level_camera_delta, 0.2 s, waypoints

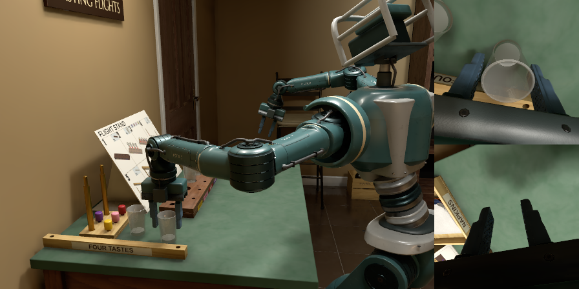R 205 349 1581, -30 95 7, 92 30 -25, 35. L -144 436 886, 1 100 1, 99 -1 -17, 54. Base. Camera 488, -1 25 97, 100 3 0

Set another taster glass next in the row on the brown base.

R500501500501501501500 L500480500500500499494 B500500500
